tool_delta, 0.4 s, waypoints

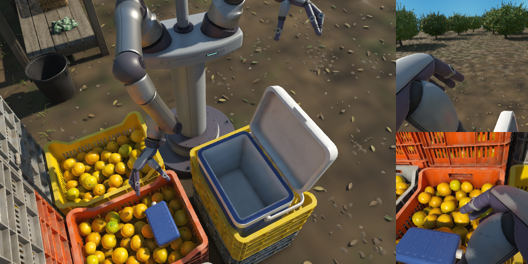R -209 1067 548, 33 76 -56, -91 10 -40, 106, tips 16 -12 136, 28 115 137, 5 116 138, -18 116 134. L 299 605 837, 9 76 -64, -91 33 26, 106, tips 17 12 136, 28 -115 137, 5 -116 138, -18 -116 134. Camera 1626, -2 80 60, 100 3 0

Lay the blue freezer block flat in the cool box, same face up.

R474504528507507503500t500500500 L500500500
